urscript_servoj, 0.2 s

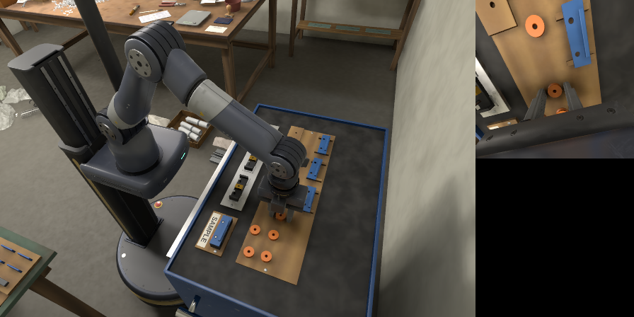R joints 9 47 68 0 66 81, 592 -80 14, 0 0 -100, 100 1 0, 36. Torso joints 541. Base. Camera 679 -470 678, -30 60 -74, 92 38 -7
servoj([0.1506, 0.8121, 1.1862, 0.0015, 1.1437, 1.4134])
rq_move(171)
set_torso([0.541])
set_base([0.000, 0.000, 0.0000])

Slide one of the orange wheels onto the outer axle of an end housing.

servoj([0.1500, 0.8126, 1.1853, 0.0011, 1.1449, 1.4143])
rq_move(222)
